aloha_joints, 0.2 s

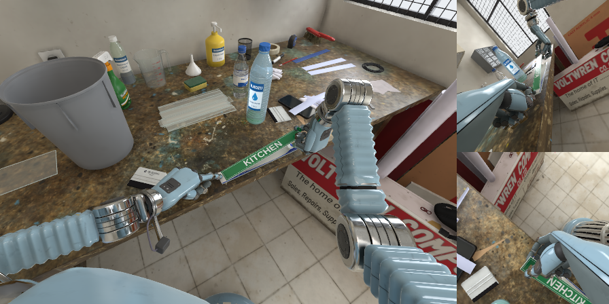R joints 46 4 -2 79 16 -101 151, 631 -59 977, 66 64 -39, -21 -34 -92, 20, tips 16 71 127, 25 107 127, 7 107 127, -9 64 66, -22 61 59. L joints -17 63 -25 137 -2 -36 51, 359 193 915, 16 -5 -99, -93 33 -16, 0, tips 34 -119 86, 32 -168 127, 6 -62 69, -10 -58 63, -22 -58 57. Torso joints 479. Head 17 49. Camera 101 23 1434, 63 19 -75, 29 -96 0
[-0.289, 1.094, -0.439, 2.385, -0.031, -0.622, 0.892, 0.00, 0.034, -0.119, 0.086, 0.032, -0.168, 0.127, 0.006, -0.062, 0.069, -0.010, -0.058, 0.063, -0.022, -0.058, 0.057, 0.806, 0.077, -0.032, 1.378, 0.274, -1.768, 2.637, 0.18, 0.016, 0.071, 0.127, 0.025, 0.107, 0.127, 0.007, 0.107, 0.127, -0.009, 0.064, 0.066, -0.022, 0.061, 0.059, 0.479, 0.299, 0.849]

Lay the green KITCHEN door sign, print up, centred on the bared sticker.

[-0.288, 1.095, -0.439, 2.385, -0.029, -0.623, 0.892, 0.00, 0.034, -0.119, 0.086, 0.032, -0.165, 0.128, 0.006, -0.062, 0.069, -0.010, -0.058, 0.063, -0.021, -0.058, 0.057, 0.876, 0.080, -0.044, 1.283, 0.253, -1.809, 2.650, 0.17, 0.017, 0.072, 0.126, 0.026, 0.106, 0.127, 0.007, 0.107, 0.127, -0.009, 0.064, 0.069, -0.021, 0.061, 0.060, 0.479, 0.301, 0.848]
